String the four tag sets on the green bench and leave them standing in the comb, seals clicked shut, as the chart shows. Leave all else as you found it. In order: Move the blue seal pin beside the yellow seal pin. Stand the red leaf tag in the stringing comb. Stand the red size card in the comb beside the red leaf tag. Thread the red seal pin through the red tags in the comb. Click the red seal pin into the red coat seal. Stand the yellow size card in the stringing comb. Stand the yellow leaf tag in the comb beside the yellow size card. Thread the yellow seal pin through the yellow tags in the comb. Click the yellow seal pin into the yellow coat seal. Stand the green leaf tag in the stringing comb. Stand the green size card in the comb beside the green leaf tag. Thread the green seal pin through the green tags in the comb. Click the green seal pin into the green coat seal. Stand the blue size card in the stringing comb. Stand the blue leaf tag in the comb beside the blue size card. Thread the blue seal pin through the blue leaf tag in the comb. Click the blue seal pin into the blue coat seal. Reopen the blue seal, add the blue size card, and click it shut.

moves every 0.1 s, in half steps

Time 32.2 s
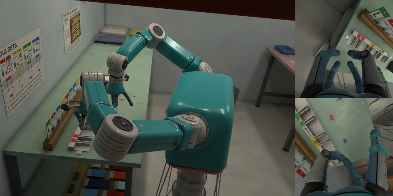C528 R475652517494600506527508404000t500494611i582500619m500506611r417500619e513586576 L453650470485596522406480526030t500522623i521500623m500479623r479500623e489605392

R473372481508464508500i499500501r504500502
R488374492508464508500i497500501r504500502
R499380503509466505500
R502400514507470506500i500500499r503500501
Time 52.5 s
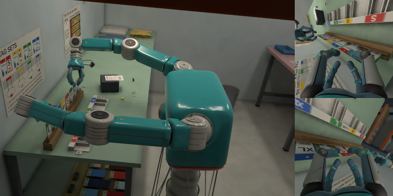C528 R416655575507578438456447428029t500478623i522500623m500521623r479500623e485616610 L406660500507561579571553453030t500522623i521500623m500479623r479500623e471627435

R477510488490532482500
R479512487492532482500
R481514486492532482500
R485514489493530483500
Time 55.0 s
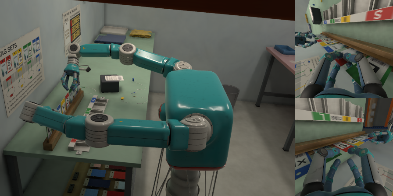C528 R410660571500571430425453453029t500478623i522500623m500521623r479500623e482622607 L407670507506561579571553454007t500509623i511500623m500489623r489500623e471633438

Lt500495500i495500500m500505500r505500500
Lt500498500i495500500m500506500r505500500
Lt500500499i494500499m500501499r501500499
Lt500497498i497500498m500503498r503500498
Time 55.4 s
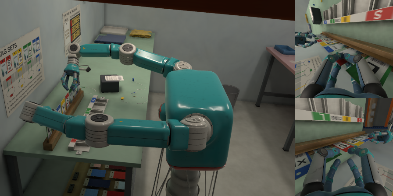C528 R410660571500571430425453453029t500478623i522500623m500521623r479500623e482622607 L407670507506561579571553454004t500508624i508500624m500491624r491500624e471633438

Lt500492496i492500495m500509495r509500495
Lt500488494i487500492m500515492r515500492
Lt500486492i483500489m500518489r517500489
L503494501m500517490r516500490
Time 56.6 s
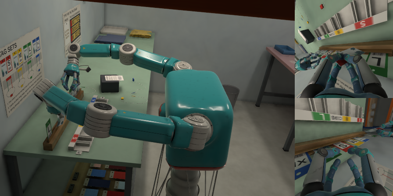C528 R410660571500571430425453453029t500478623i522500623m500521623r479500623e482622607 L420662506504581558534553423000t500506623i507500623m500493623r493500623e473617430

L560522488461542547500
L558526488459544546500
L556526489459542546500e519442499
L556526489461542547500i484501489m500515491r515501491e522436506
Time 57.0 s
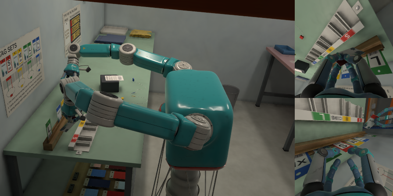C528 R410660571500571430425453453029t500478623i522500623m500521623r479500623e482622607 L431668503487594532490530405000t500506623i507500623m500493623r493500623e477605427

L560526488461542547500e523438514
L562524487459542546500e523442523
L560526488459542546500
L558528488460542545500i484501490r515501491
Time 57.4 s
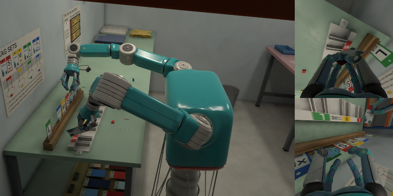C528 R410660571500571430425453453029t500478623i522500623m500521623r479500623e482622607 L444675500461591511455491411000t500506623i507500622m500493623r493500623e482592432

L555528487463538542500i484501489r515501491
L549528488466534538500i484501489r515501491e501494543
L537522491473528529500i483501489r515501491e489518524
L524514494484518518500i483501489r515502491e485526511
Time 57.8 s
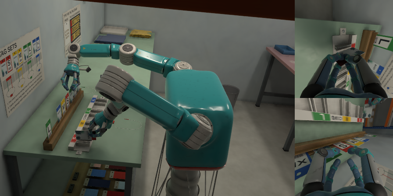C528 R410660571500571430425453453029t500478623i522500623m500521623r479500623e482622607 L453680497441580503442460429000t500506623i506500622m500493623r493500623e482590440

L513506499493508509500i483501489r515502491e491516504
L506500500497504503500i483501489r515502491e496506502
Li483501489r515502491
L500496500i483501489r515502491
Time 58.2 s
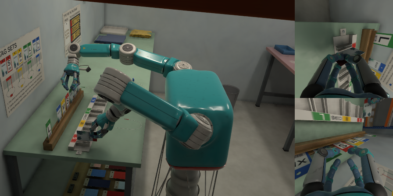C528 R410660571500571430425453453029t500478623i522500623m500521623r479500623e482622607 L454681497439579503441457432000t500506623i506500622m500493623r493500623e481592440

L500498500i483502489r515502491
L500506500i483502489r515502491
L498514496497500499500i483502489r515502491e488522492
L498520496i483502489r515502491e483534492
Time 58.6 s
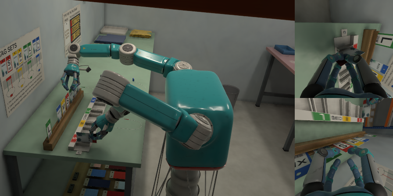C528 R410660571500571430425453453029t500478623i522500623m500521623r479500623e482622607 L453683497439579503441456432000t500506623i506500622m500493623r493500623e480594440

L502520499500500500500i483502489r515502491e484534494
L503516501i483502489r515502492e487528495
L502512499i483502489r514502492e490526496
Li483502489r515502491
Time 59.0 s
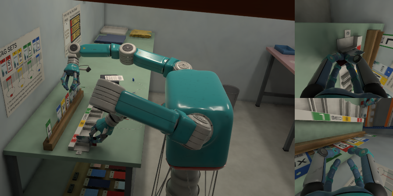C528 R410660571500571430425453453029t500478623i522500623m500521623r479500623e482622607 L453687497439579502440456433000t500506623i506500622m500493623r493500623e477600439

Li483502489r515502491
Li483502489r515502491
Li483502489r515503491
R501498497 L502498499t500490495i487502492m500511494r511502494
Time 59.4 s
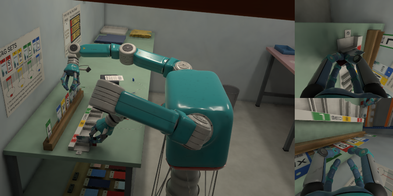C528 R410660571500571430425453453029t500478623i522500623m500521623r479500623e482622607 L453687497439579502441456433000t500506623i507500622m500493623r493500623e477601439

R500508485497502499500 Lt500497498i495501497m500504498r504501498
R501520471 Lt500501500i501500500m500499500r499500500
R500522470 Lt500502500i502500500m500498500r498500500
R501518476 Lt500503500i503500500m500497500r497500500
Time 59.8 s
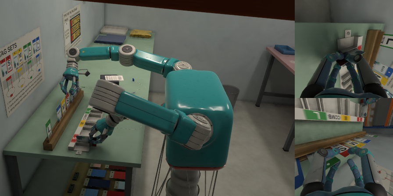C528 R409664566500570429424453454029t500478623i522500623m500521623r479500623e482624607 L453687497439579502440456433004t500508624i509500623m500491623r491500623e477601439

R502514480 Lt500504499i504500499m500496499r496500499
R502512484t500504500i496500500m500496500r504500500 Lt500511499i511500499m500489499r489500499
R501506491r505500500 Li509500500m500492500r491500500
R503500497t500505500i495500500m500495500r505500500 Lt500506500
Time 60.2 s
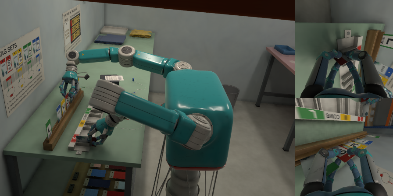C528 R409667563500570429424453454023t500482623i519500623m500519623r482500623e482625606 L453687497439579502440456432022t500518623i517500622m500483623r482500623e477601439

Rt500505500i495500500m500495500r505500500 Lr498500501
Rt500504500i495500500m500495500r505500500
Rt500505500i495500500m500495500r505500500
Rt500505500i495500500m500495500r505500500
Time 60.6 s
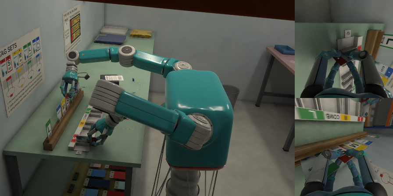C528 R409667563500570429424453454013t500487623i514500623m500513623r487500623e482625607 L453687497439579502440456432024t500519623i519500623m500482623r481500623e477601439

Rt500505500i495500500m500495500r505500500
Rt500505500i495500500m500495500r505500500
Rt500505500i495500500m500495500r506500500
Rt500505500i494500500m500494500r506500500
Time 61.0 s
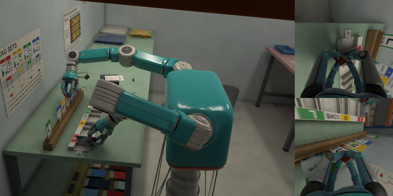C528 R409667563500570429424453454004t500492624i509500624m500509624r491500624e482625607 L453687497439579502440456432024t500519623i519500623m500482623r482500623e477601439

Rt500499499i494500499m500499499r501500499
Rt500503498i495500497m500495497r506500497
Rt500508495i490500493m500489493r512500492
Rt500512493i485500490m500483490r518500489
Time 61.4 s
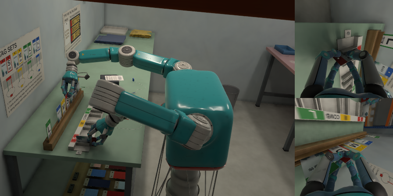C528 R409667563500570429424453454001t500493623i507500623m500508623r493500623e482625607 L453687497439579502440456433024t500519623i519500623m500482623r482500623e477601439

Rt500513493i483500489m500482489r518500488
Rt500512493i484500490m500484490r518500489
hold
Re500516504
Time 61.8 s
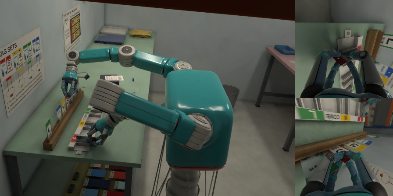C528 R409667563500570429424453454000t500494623i507500623m500507623r493500623e482625607 L453687497439579502440456432024t500519623i519500623m500482623r482500623e477601439

R502498499e503524507
Re503526507
hold
Re500522500
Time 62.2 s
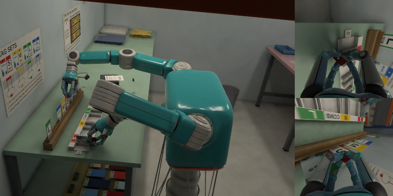C528 R409667563499570429425453454000t500494623i507500623m500507623r493500623e482629608 L453687497439579502440456432024t500519623i519500623m500482623r482500623e477601439

Re503528501
Re499528498
R502498499e498524496
Re501520497
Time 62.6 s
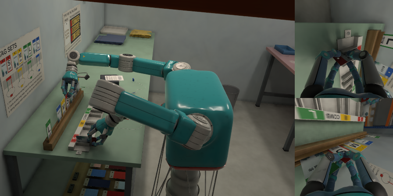C528 R409667563499570429424453454000t500494623i507500623m500507623r493500623e482635608 L453687497439579502440456432024t500519623i519500623m500482623r482500623e477601439

Re500522496
R502496499e499522492
R502486499e498508494
R502470499
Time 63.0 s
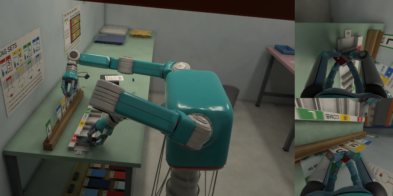C528 R409666563499570429425453454000t500494623i507500623m500507623r493500623e482638607 L453687497439579502440456433024t500519623i519500623m500482623r482500623e477601439

R507456497503496503500
R516450491510490509500
R533464471522478521500 L504486500e498506490
R552482448531466532500 L506474500e498508479
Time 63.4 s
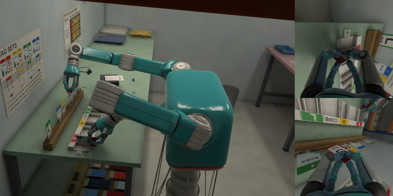C528 R413658560499576435433452444000t500494623i507500623m500507623r493500623e483634610 L453686497439579502441456432024t500519623i519500623m500482623r482500623e477601438

R563500432537458536500 L508460494499504498500e505492472
R564510430540456539500 L510448487498508496500e516468461
R561516429541456541500 L506442458496520491500e531458424
R560522431543458540500 L503444425492532486500e548458387
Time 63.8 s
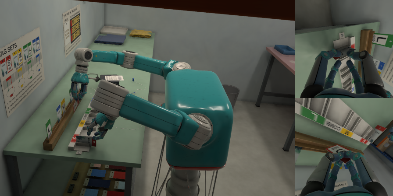C528 R426661546490591460470459414000t500494623i507500623m500507623r493500623e484632613 L455676492442582506434458438024t500519623i519500623m500482623r482500623e481596427

R559524429543458540500 L502446402490540482500e567464365
R560524431543456540500 L502446397490542481500
R560524431541456541500i485499490r517499489 L501444395488544481500
R560522431541458541500i485499490r517499489 L501444395488544481500
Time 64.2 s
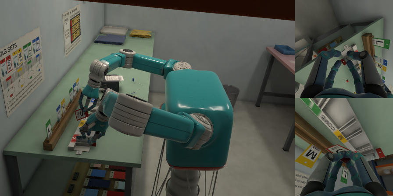C528 R440668529466593487514492401000t500494623i507500623m500507623r493500623e481628606 L455664467460590516411466469024t500519623i519500623m500482623r482500623e497591398

R562522430543458540500i485499490r517499489 L500444396488544481500
R562524430543458540500i485499491r517499489 L500446398488544481500
R561526433542458539500i485499491r517499489 L503454414491538484500
R557528435540460538500i485499491r517499489 L503466436493530488500
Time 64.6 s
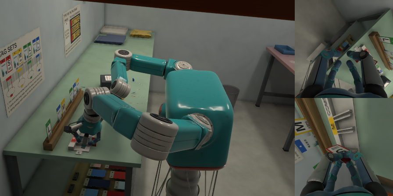C528 R453674514440580501541532414000t500494623i507500623m500507623r493500623e477624588 L456653447477595519403477499024t500519623i519500623m500482623r482500623e513594382

R545526448533468532500i485499491r517499489 L502480464495518493500
R533522464524478520500i485499491r517499489
R518512481513488510500i485499491r517499489 L500496500
Ri485499491r517499489
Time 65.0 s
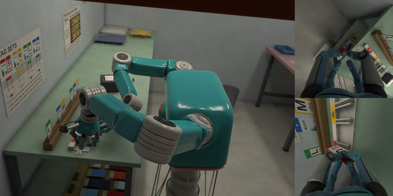C528 R458679507430571504547550427000t500494623i507500623m500507623r493500623e477624573 L456652444480596519402479504024t500519623i519500623m500482623r482500623e515595380

Ri485499491r517499489
Ri485498491r517498489
Ri485498491r517498489
Ri485498491r517498489
Ri485498491r517498489
Ri485498491r517498489 L501498502
Ri485498491r517498489
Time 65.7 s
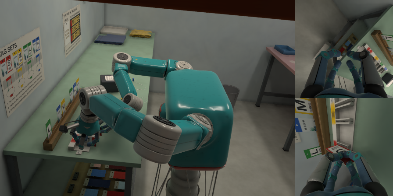C528 R458678508430571503547550427000t500494623i507500623m500507623r493500623e477624573 L456652444480596519402479504024t500519623i519500623m500482623r482500623e514595381

Ri485498491r517498489
Ri485498491r517498489
Ri485498491r517498489
R503500501i485498491r517498489
R506504498499498503500i485498491r517498489
R507510497497498503500i485498491r517498489
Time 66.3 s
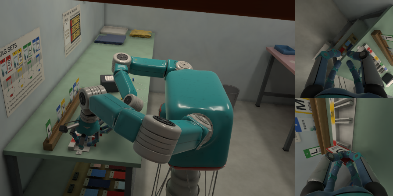C528 R459679507429571503547550427000t500494623i507500623m500507623r493500623e477624573 L456652444480596519402479504024t500519623i519500623m500482623r482500623e514595381

R506516498i485498491r517498489
R502518499i485498491r517498489
R502518499i485498491r517498489
R502516499i485498491r517498489
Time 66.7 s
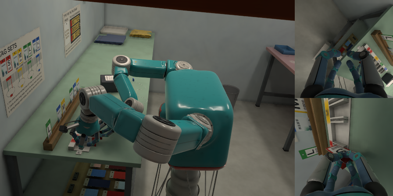C528 R459683507429570502547549426000t500494623i507500623m500507623r493500623e477627573 L456652444480596519402479504024t500519623i519500623m500482623r482500623e514595381

R500512500i486498491r517498489
R501506502i486498491r517498489
R503502501i486498491r517498489
Rt500512493i486498492r517498490
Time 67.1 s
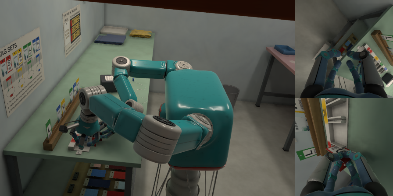C528 R459686507429570502546549426000t500494623i507500623m500507623r493500623e477629573 L456652444480596519402479504024t500519623i519500623m500482623r482500623e514595381

Ri486498492r517498490
Ri486498492r517498489
Rt500507496i491499495m500490495r511499494
Rt500501499i498500499m500498499r502500499
Rt500499500i501500500m500501500r499500500
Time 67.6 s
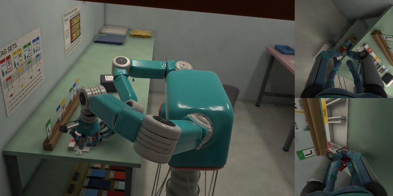C528 R459686507429570502547549426001t500493623i508500623m500507623r493500624e477629573 L456652444480596519402479504024t500519623i519500623m500482623r482500623e514595381

Rt500498500i502500500m500502500r498500500
Rt500497499i503500499m500503499r497500499
Rt500494499i506500499m500506499r493500499
Rt500489500i511500500m500511500r489500499
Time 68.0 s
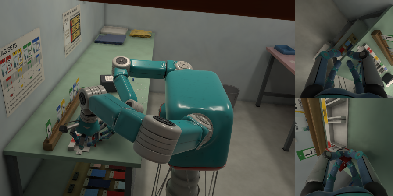C528 R459686507429570502547549426010t500488622i512500622m500512622r488500623e477629573 L456652444480596519402479504024t500519623i519500623m500482623r482500623e514595381

Rt500492500i508500500m500509500r491500500
Rt500495501i505500501m500505501r495500501
hold
R502492499
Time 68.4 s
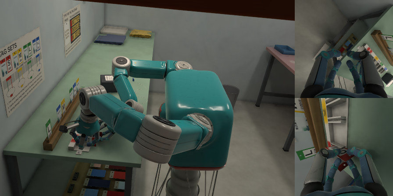C528 R459686507429570502547549426024t500481623i519500623m500519623r481500623e477629573 L456652444480596519402479504024t500519623i519500623m500482623r482500623e514595381

R506480500
R507466501500498500500
R508450508500492496500
R505440526505482487500
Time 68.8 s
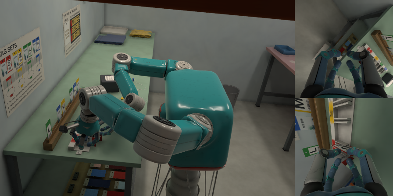C528 R460677508431572499551548429024t500481623i519500623m500518623r481500624e477625575 L456652444480596519402479504024t500519623i519500623m500482623r482500623e514595381

R501436558510466478500
R500434582514454470500e525442637
R501430595514448466500 Le502494504
R499428596516444465500 L502496499
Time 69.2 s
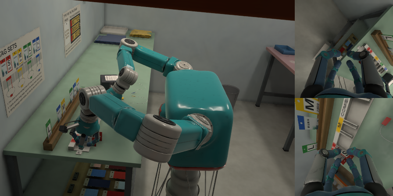C528 R461665524448584488578541453024t500481623i519500623m500518623r481500624e482613602 L456652444480596519402479504024t500519623i519500623m500482623r482500623e514595381

R497430597516444465500
R499438590514448466500
R501450569512458473500
R502466545508472483500
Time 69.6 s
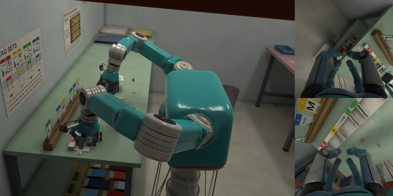C528 R461652542474595483596524490024t500481623i519500623m500518623r481500624e493608621 L456652444480596519402479504024t500519623i519500623m500482623r482500623e515594381

R500482522505488491500
hold
hold
Li500500501
Lt500505502i508500503m500494502r492500502
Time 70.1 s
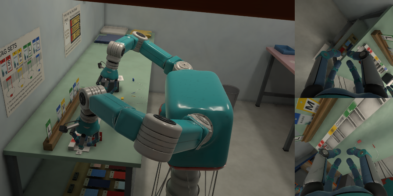C528 R461650545479596483598521496024t500481623i519500623m500518623r481500624e494608622 L456652444480596519402479504024t500519623i519500623m500482623r482500623e515594381

Lt500521505i527500506m500478505r471500505
Lt500540504i559500497m500460504r449500500
Lt500542499i562500489m500453498r435500486
Lt500535495i551500481m500464495r447500481
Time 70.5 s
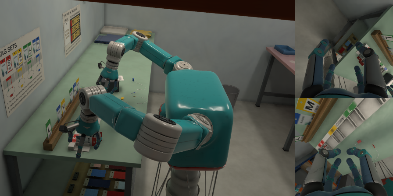C528 R461650545479596484598521495024t500481623i519500623m500518623r481500624e494608622 L456652444480596519402479504093t500554628i567500626m500448628r437500626e515594381

hold
hold
Li506500495r495500495
Li503500497
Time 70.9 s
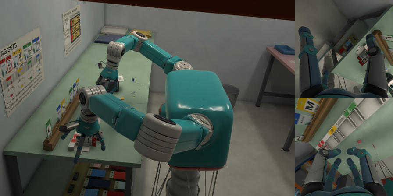C528 R461650545479596484598521495024t500481623i519500623m500518623r481500624e494608622 L456652444480596519402479504126t500573623i593500612m500428623r405500610e515594381

Rt500495502i508500502m500506502r492500502 Li503500497
Rt500479505i523500505m500521505r471500505 Lt500499500i502500498r497500497
Rt500464504i557500498m500540504r450500500 Lr497500497
Rt500457499i563500489m500547498r436500487
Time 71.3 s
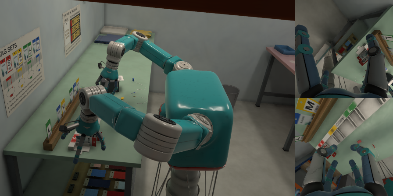C528 R461650545479596484598521495060t500462628i541500629m500536628r457500629e494608622 L456652444480596519402479504126t500573623i595500609m500428623r407500611e515594381

Rt500465495i549500485m500536495r449500482
Rt500479495i526500487r469500484
Ri512500492m500509497
Ri510500492r493500494
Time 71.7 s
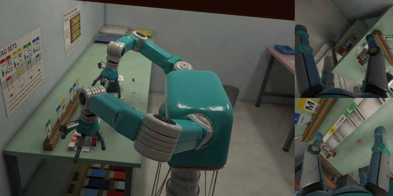C528 R461650545479596484598521495126t500428624i589500614m500571624r408500612e494608622 L456652444480596519402479504126t500572623i596500609m500428623r407500612e515594381

R502498499500498500500t500502499m500499499 Lt500498500m500503500
R504500500503488501500t500512500m500490500 Lt500489500m500511500
R508504503506476504500t500512500m500489500 Lt500488500m500512500
R510506504509462505500t500511500m500489500 Lt500489500m500511500
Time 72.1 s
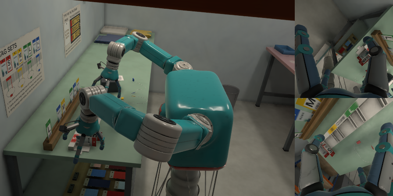C528 R461651545479596484597522505114t500437624i596500609m500564624r404500609e494609623 L456652444480596519402479504113t500563624i596500609m500437624r407500612e515594381

R511508506510452504500t500507499m500490499 Lt500493500m500511500
R511512506513448505500t500506499m500490499 Lt500494500m500511500
R513512505513446505500t500505500m500489500 Lt500495500m500511500
R513510505513446505500t500506500m500488500 Lt500495500m500511500
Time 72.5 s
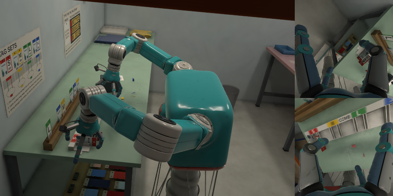C528 R463654547481597485589524539095t500444623i596500608m500553623r404500608e494611623 L456652444480596519402479504094t500556624i596500609m500448623r407500612e515594381

R514510507512446503500t500507500m500488497 Lt500493499m500511496
R513510505510446504500t500508500m500488494 Lt500492499m500512493
R513510505510448504500t500508500m500488490 Lt500492500m500512490
R511510506510448504500t500507499m500488491 Lt500492498m500512491
